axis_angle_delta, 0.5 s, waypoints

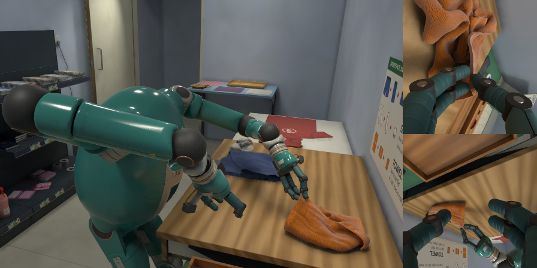R 388 -337 1063, 24 53 -81, -90 43 1, 46, tips 0 -32 146, 12 31 147, -12 31 146. L 569 -37 968, 56 -54 -63, 44 -45 78, 0, tips 0 9 147, 12 -8 148, -12 -7 147. Base. Camera 512 -995 1476, -26 91 -33, 96 29 3

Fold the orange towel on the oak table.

right position: 0.0 0.0 0.0; gripper: 4.6; thumb: 0.0 0.0 0.0; index: 0.0 0.0 0.0; middle: 0.0 -0.1 0.0
left position: -1.7 2.6 8.0; rotation: -0.75 -0.66 -0.05 6.9; thumb: 0.0 -3.0 -1.8; index: 0.0 2.4 -1.3; middle: 0.0 2.2 -1.1
base: 0.0 0.0 0.0
